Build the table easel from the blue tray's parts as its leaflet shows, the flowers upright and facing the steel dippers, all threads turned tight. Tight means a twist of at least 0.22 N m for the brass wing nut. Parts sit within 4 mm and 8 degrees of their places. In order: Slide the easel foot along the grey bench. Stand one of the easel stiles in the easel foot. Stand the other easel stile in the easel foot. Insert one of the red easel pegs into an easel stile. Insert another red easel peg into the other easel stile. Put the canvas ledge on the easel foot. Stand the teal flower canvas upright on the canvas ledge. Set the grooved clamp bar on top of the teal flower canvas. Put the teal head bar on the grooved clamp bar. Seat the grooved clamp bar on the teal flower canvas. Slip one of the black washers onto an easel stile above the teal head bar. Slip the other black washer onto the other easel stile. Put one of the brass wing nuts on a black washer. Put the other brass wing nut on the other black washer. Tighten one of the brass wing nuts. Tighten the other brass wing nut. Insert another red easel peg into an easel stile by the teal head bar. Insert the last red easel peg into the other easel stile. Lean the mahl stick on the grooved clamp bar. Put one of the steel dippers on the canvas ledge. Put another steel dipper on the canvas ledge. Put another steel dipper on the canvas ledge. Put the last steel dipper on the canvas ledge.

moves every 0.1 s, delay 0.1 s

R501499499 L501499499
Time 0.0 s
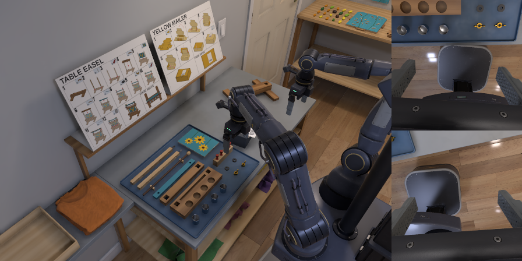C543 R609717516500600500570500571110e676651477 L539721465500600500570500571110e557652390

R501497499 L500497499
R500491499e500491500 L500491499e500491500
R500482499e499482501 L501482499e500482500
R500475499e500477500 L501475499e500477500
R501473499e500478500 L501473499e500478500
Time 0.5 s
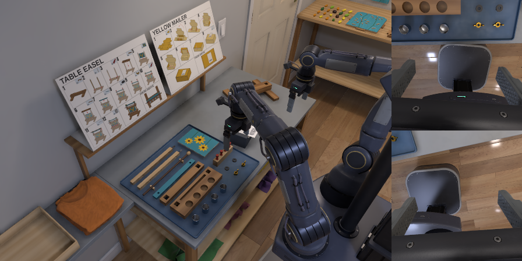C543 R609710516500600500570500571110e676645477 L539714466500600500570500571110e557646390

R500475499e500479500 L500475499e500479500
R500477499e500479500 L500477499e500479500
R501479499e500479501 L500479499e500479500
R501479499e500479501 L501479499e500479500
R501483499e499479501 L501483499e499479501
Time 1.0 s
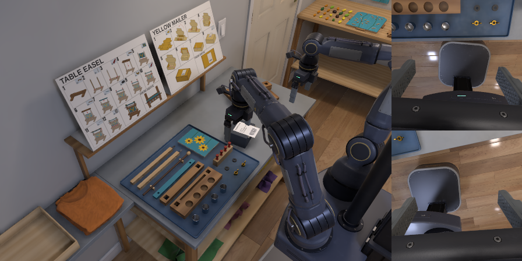C543 R609699516500600500570500571110e676634477 L539703465500600500570500571110e557635390

R500490499e499484501 L501491499e499485501
hold
R501500499 L500500499
hold
hold
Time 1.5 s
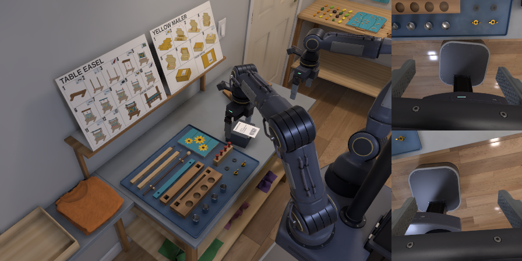C543 R609696516500600500570500571110e676630477 L539701466500600500570500571110e557631390

hold
B503495501
B508486505
B516474509
B522463512
B528454514
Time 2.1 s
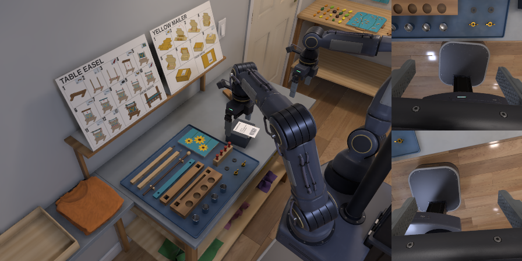C543 R609696523500600500569500572110e677630489 L539700472500600500569500572110e560631400

B531449516
B534445518
B533446517
B531449516
B527456514
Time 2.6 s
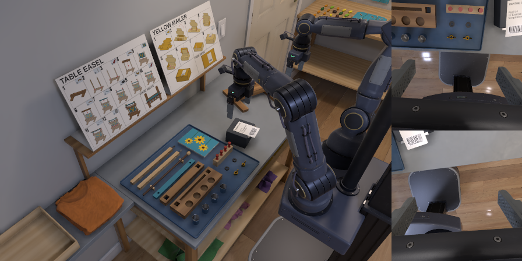C543 R609696553500600499565500576110e679630523 L543701498500600500565500576110e568631426

B522463512
B515474508
B508486505
hold
hold
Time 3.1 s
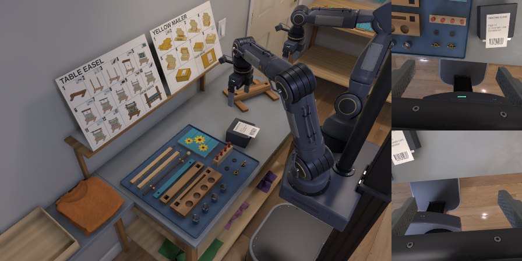C543 R608696568500600499562500578110e680630537 L544701511500600500562500578110e571631437

hold
hold
hold
hold
hold
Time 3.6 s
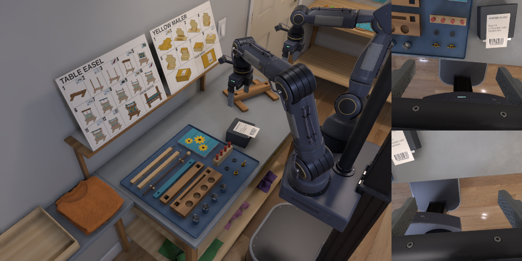C543 R608696568500600500562500578110e679630537 L544700511500600500562500578110e570631438

R496511510500495500466
R492524521500489500500
R489534531500485500500
R488535533500484500500
R489534532501484500500
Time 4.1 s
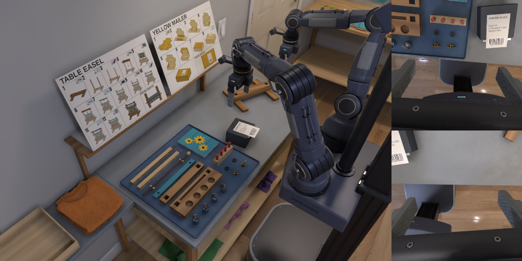C543 R604707577501600499549501587110e671632545 L544701511500600500562500578110e570631438

R490531530501485500500
R492523523501488501500
R494519519501490501500
R492522523500488500500
R490530530500485500500
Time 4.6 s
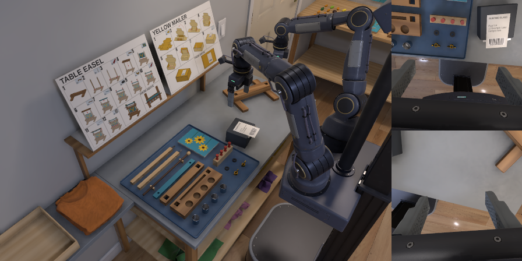C543 R600721591501600500527500596076e662637556 L544700510500600500562500578110e571631437

R488535535500483500500
R488536536501482500500
R487537536501482500500
R487537535501483500500
R486537534500483500500
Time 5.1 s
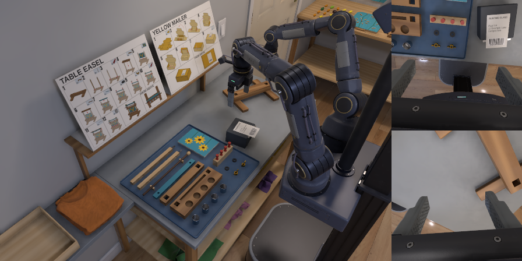C543 R593740610502600499496501600076e650651571 L544700511500600500562500578110e571631437

R485538534501482501500
R486538532501483501500
R487538530501484501500
R488532524501486501500
R490526519501488501500
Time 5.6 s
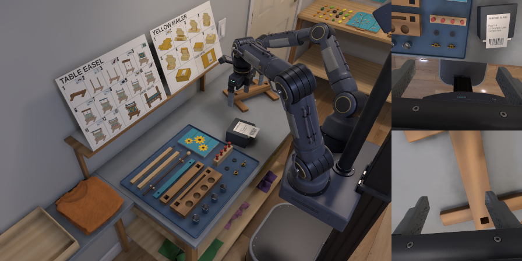C543 R586760627501600499466501594076e641671583 L544700511500600500562500578110e571631437

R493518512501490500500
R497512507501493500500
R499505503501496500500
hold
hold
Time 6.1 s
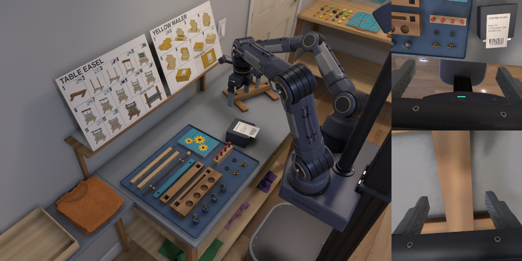C543 R584768633501600500453500589076e638678585 L544700511500600500562500578110e571631437

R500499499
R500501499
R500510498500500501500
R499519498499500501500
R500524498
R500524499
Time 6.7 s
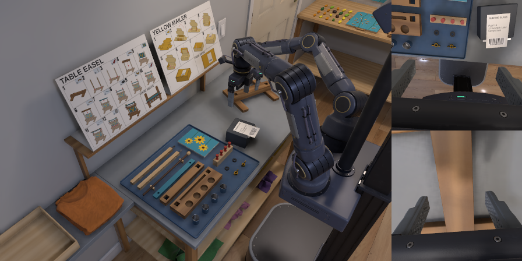C543 R583774632500600499453500588076e637682587 L544700511500600500562500578110e571631437

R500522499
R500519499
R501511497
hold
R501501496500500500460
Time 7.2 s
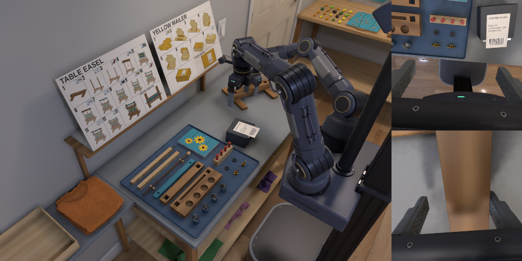C543 R583783633500600500453500588077e636686588 L544701511500600500562500578110e571631437

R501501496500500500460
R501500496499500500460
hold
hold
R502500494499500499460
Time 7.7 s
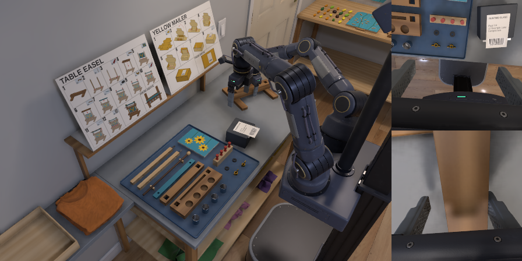C543 R583783634499600500453499588058e636686588 L544701511500600500562500578110e571631437

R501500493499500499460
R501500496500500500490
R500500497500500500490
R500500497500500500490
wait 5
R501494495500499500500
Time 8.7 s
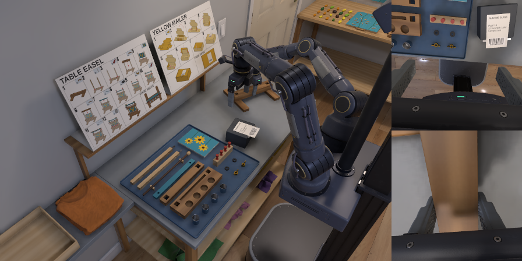C543 R583783633500600500453500588050e636686588 L544700511500600500562500578110e571631437

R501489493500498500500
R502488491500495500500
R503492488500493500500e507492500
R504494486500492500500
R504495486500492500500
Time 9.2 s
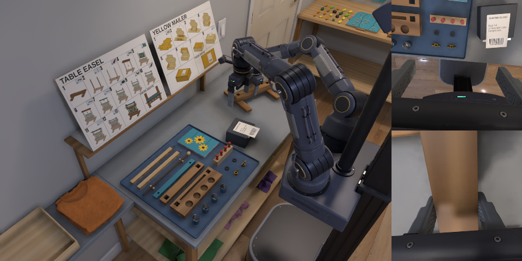C543 R585780628500600500445500584050e639682587 L544700511500600500562500578110e571631437

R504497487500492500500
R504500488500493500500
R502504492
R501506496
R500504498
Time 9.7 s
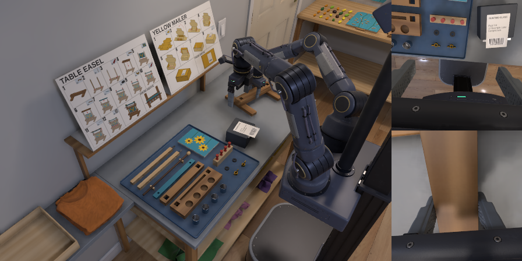C543 R586782624500600499438501578050e640680587 L544700511500600500562500578110e571631437

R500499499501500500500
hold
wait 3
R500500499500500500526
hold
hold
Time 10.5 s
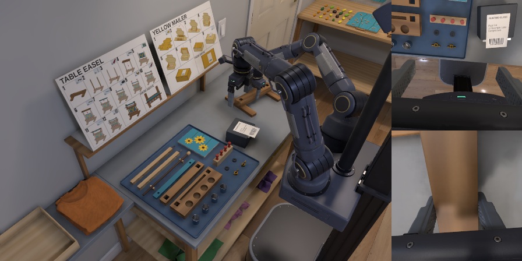C543 R586783624500600500438500578050e640680587 L544700510500600500562500578110e571631437

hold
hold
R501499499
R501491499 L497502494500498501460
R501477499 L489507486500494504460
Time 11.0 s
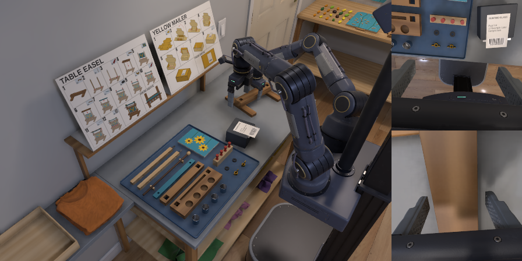C543 R586782624500600500438500578076e640680587 L543701510499600500562501579110e571631437

R500467499 L484510481499492506460
R500464499 L484510479499492506500
R505470497500502500500 L482512479499491507460
R513477494500505500500 L476515476498488511460
R523482489500509500500 L472518474498486513466
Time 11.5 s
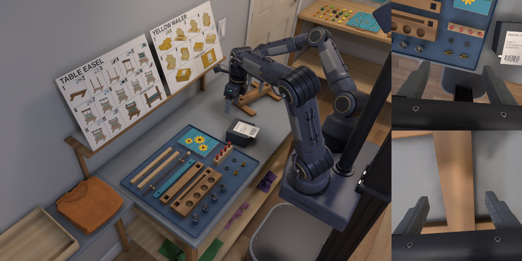C543 R588767623500600500440500580076e644670584 L533708500487599497547509588066e572630432

R533483485499512499500 L470520475498486514500
R540482482499514499500 L469521477498486514500
R542481481499515499500 L468522479498486514500
R542482480499515500500 L467523482498485514500
R541482480499514500500 L466524484499485513500
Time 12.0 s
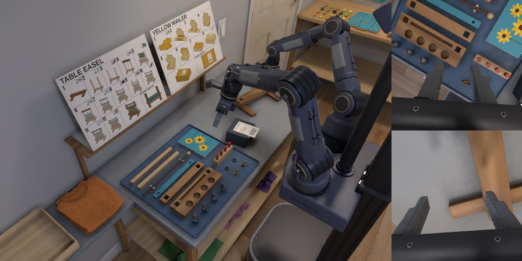C543 R607758614500600499461501592076e658654575 L516719489465593487518521596036e571630435

R541483481499514499500 L465525487499485513500
R541483481499514499500 L464526488499485513500
R541483481499514499500 L462528490500485513500
R541482481500514499500 L461529491501484512500
R542482480500514499500 L461530492501484511500
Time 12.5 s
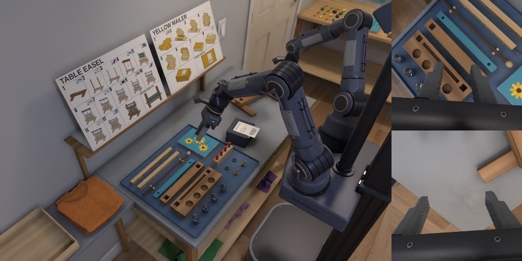C543 R628749604501600498486502599076e671641561 L497734483451583474486522597036e563636450

R542483480500514500500 L463529494502486510500
R541483481499515500500 L468525495502488508500
R540482481499515500500 L475519496502490506500
R541482481500515499500 L474521496502489505500
R542481480500515499500 L467527496502487506500
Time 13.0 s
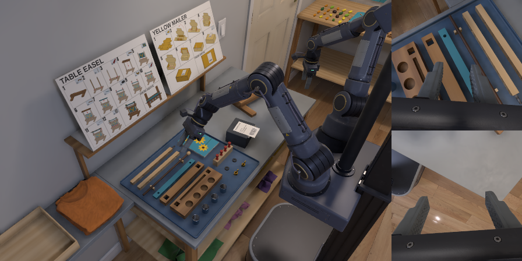C543 R650740594500600498513502599076e680632542 L481746481447577465462516591036e554647464

R541482481500515500500 L460532494503485507500
R541482481500515500500 L458534494503484506500
R540483482501514500500 L458535494504483505500
R536484483501513500500 L458536494504483505500
R533486485500512500500 L463533493504484505500
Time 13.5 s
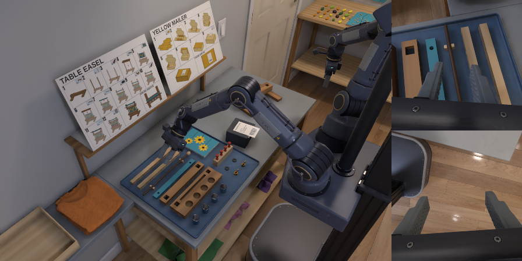C543 R670731584500600499539501592076e684628522 L459764479452575454436506576036e539671475

R530488486500511499500 L471527494503487503500
R533487485500511499500e494497477 L479520495503489502500
R537485484500512500500 L486513497502492502500
R536485484500512500500 L493508498501495502500
R531487486500511500500 L498504499
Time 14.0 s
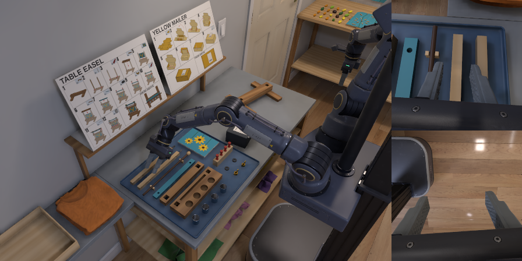C543 R687724576499600500557500582076e681626509 L448775477458575448422501563036e531690475

R521491491500507500500
R511496495 L500499500500500501500
hold
hold
hold
hold
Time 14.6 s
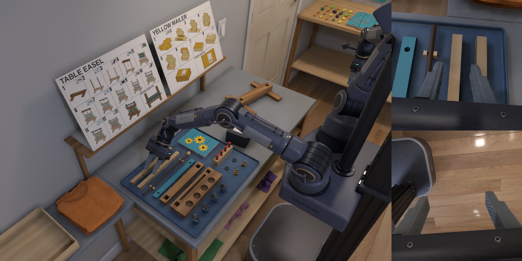C543 R693722574499600500562500578076e680626506 L448775477458574448422500563036e531690476

L501499499
L501498499
L501498499
hold
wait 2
L502512499
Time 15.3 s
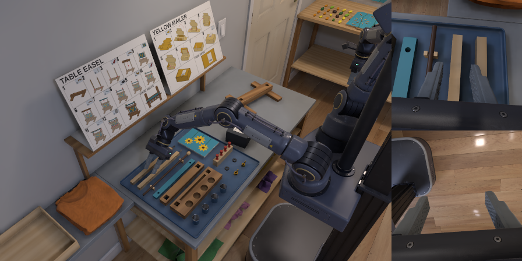C543 R693722574499600500562500578076e680626507 L448775477458574448422500563036e531690475

L502523500
L502528500500500499500
L501523500
L501515499
hold
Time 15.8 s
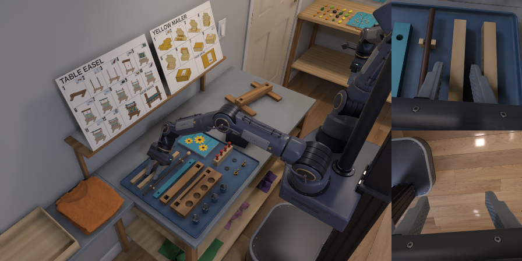C543 R693722574499600500562500578076e680626507 L449786477459575448422501563036e530698477

hold
L501499499501500500464
hold
hold
hold
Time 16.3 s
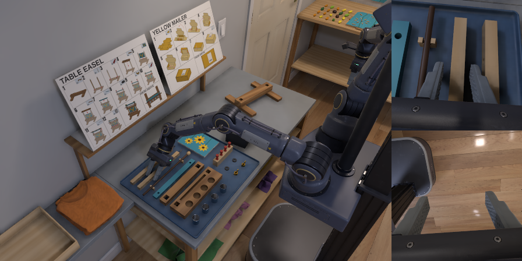C543 R693722574499600500562500578076e680626506 L449786477459575448422500563021e530698476

hold
hold
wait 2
L501484500
L501469500
L501465500
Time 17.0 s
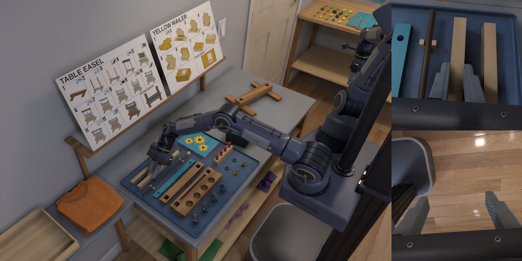C543 R693722574500600500562500578076e680626506 L449780477458575449422500563017e531693476

L503473501501500499500e501481494
L512480512504500496500e502481494
L522485523507501493500
L532487533509502491500
L537488538510502490500
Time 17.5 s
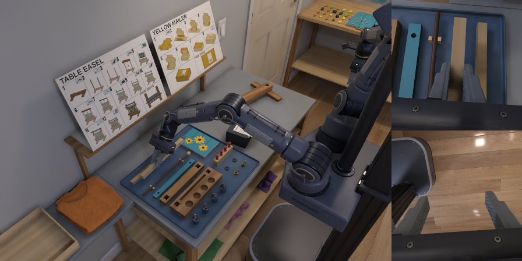C543 R693722574500600500562500578076e680626506 L457770485464582456423501564017e533681474

L541488543510501489500
L541489542510501489500
L541490541510501490500
L541491540510501490500
L538492536509501491500
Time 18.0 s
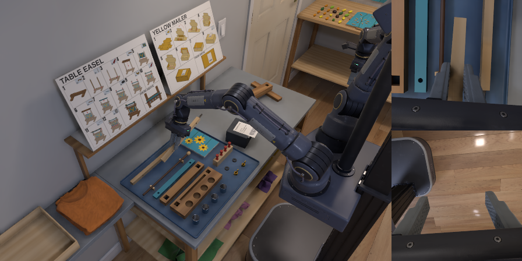C543 R693722574499600500562500578076e680626506 L478765507480594472425504567017e539672475

L534493532508501491500
L527495525507500493500
L524495523507500494500e500498498
L529494528508501493500e500497498
L537492534509502491500
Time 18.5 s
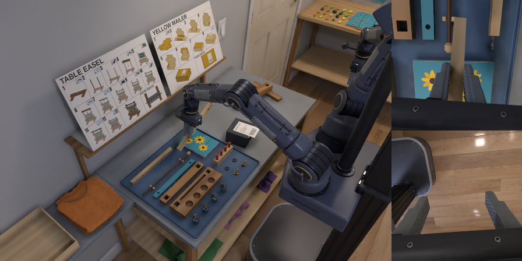C543 R693722574499600500562500578076e680627506 L494762522492599485427505568017e540669475

L541491538510502490500
L539491536510501490500
L532492529508501492500
L523494521506501495500
L512497511
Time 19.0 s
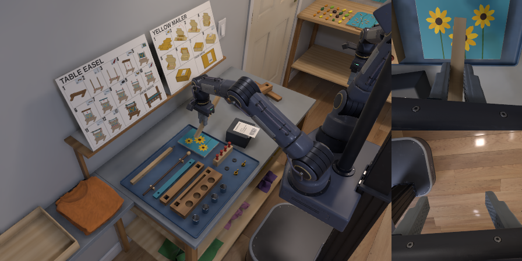C543 R693722574499600500562500578076e680626507 L512758539507600500430505571017e543668477

hold
hold
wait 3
L500500498
hold
hold
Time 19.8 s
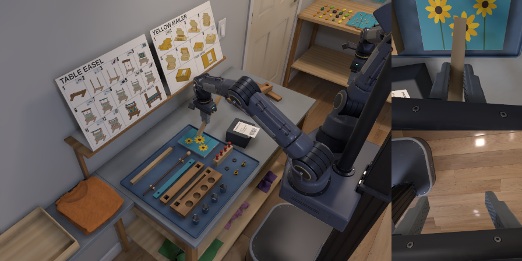C543 R693722574499600500562500578076e680626507 L512759540507600501430505571017e543668477

hold
B500496500
B500487500
B500473499
L502498501500500500500 B499458499
L503498502 B499448499
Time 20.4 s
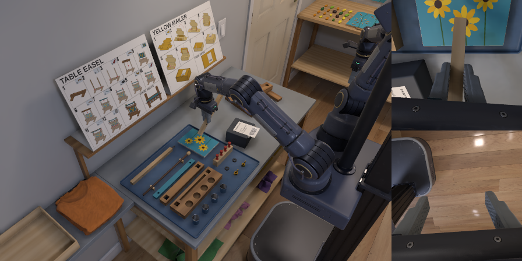C543 R697722579500600500562500578076e687626515 L517759546508600501430505571017e549668485

B499441499
B499438498
B499440498
B499444499
B499452499
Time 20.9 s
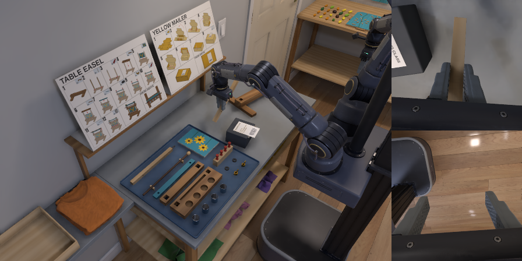C543 R718722603499600500563501578076e707626538 L537758571507600501430505571017e569668509

B499464499
B500478499
hold
hold
hold
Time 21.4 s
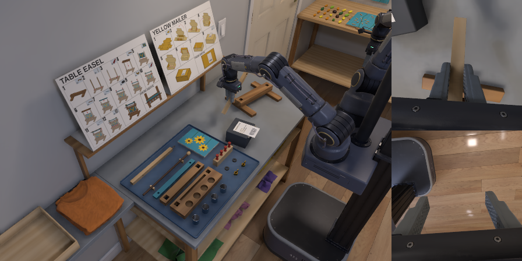C543 R726722613499600500563501578076e713626545 L546758581507600500430505571017e575668517

hold
hold
hold
R500499499
hold
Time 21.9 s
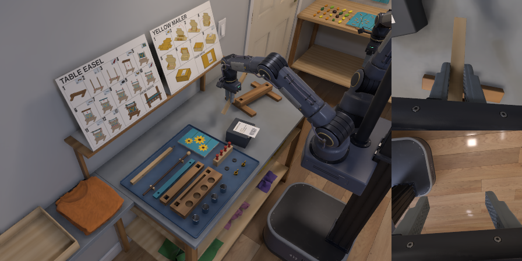C543 R726722613499600500563501578076e713626546 L546758581507600501430505571017e575668517

hold
L512496512503501497500
L524493525506501493500
L527492528507501492500
L524493525506501493500
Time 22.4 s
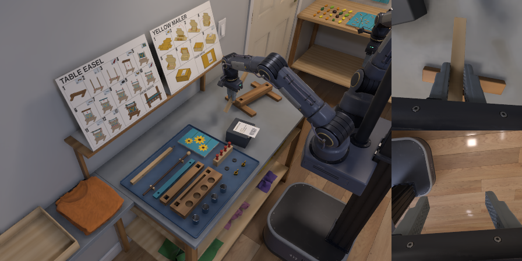C543 R726722613499600500563500578076e713626546 L552757587514599505431505572017e576669519

L526492527507502492500
L530491531508502491500
L536490537510502489500
L539490540510502488500
L542492541511502489500
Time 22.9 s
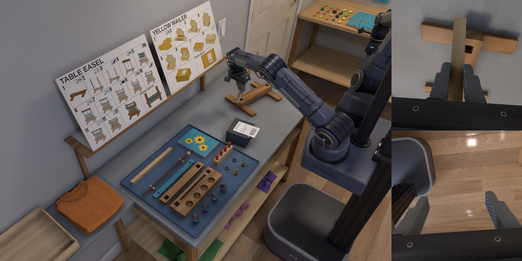C543 R726722613499600500563500578076e713626546 L568753604530594518435506575017e577674525

L543493541511502489500
L544495541511501490500e504519515
L544498540511500490500e505520515
L545500540512500490500
L544501539512500491500
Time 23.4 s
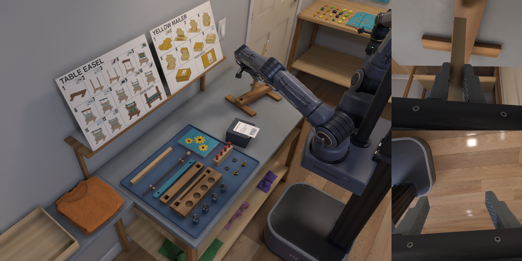C543 R726722613499600500563501578076e713626546 L591751626547581533437504578017e581684533

L538503534510500492500
L532504528509500492500
L522505519508500493500
L515504511507499495500
L507502504
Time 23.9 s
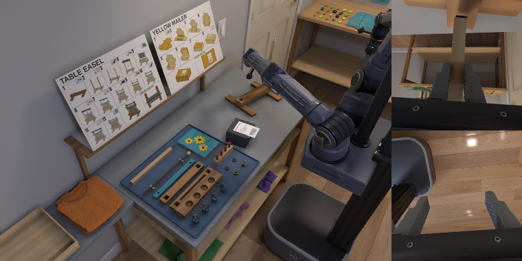C543 R726722614499600500563501578076e713626546 L607753641558568545438501578017e585693539

L503500501501500499500
hold
hold
L500499498
hold
L500502498
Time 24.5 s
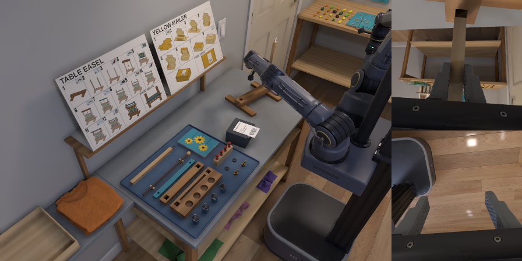C543 R726722613499600500563501578076e713626546 L609754642559566547438500578017e585694540

L499508498
L499512498
L499511499501500500500
L500506499
hold
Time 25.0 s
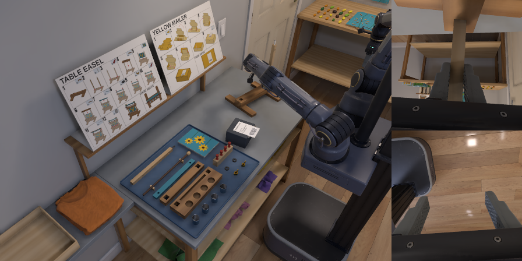C543 R726722613499600500563501578076e713626546 L608759642559566547438500578017e584697540

hold
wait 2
L500506499
L500514499
L500518498
L500515499500500500523
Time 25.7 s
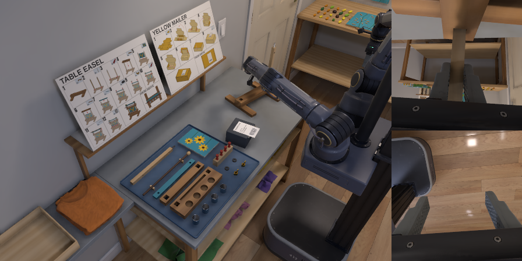C543 R726722613499600500563501578076e713626546 L608764642559566547438500578017e584700541

L500508499
hold
L500501498
hold
hold
